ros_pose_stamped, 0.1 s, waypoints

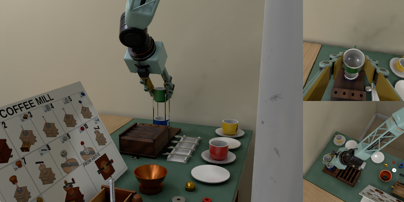R 1043 361 175, 68 -19 -71, -27 -96 0, 59. Base. Camera -204 278 454, 96 9 -25, 9 -100 -1
pose: {position: {x: 1.0429, y: 0.3613, z: 0.1752}, orientation: {x: 0.916, y: -0.128, z: 0.377, w: 0.052}}
gripper: {position: 0.0588}
base: {forward: 0.0000, left: 0.0000, turn_left: 0.000}

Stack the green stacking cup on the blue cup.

pose: {position: {x: 1.0431, y: 0.3613, z: 0.1207}, orientation: {x: 0.917, y: -0.123, z: 0.375, w: 0.047}}
gripper: {position: 0.0521}
base: {forward: 0.0002, left: -0.0001, turn_left: 0.000}
